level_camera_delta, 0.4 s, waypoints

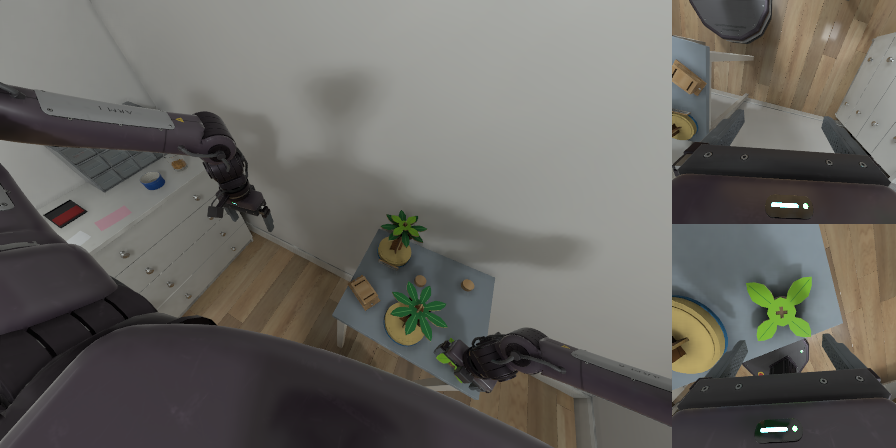R 349 782 58, 0 100 0, 67 0 -75, 106. L -248 525 403, 0 100 0, -95 0 32, 110. Base. Camera 843, 0 80 60, 100 0 0

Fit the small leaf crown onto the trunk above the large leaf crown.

R499533500500500500460 L500500500 B500500500
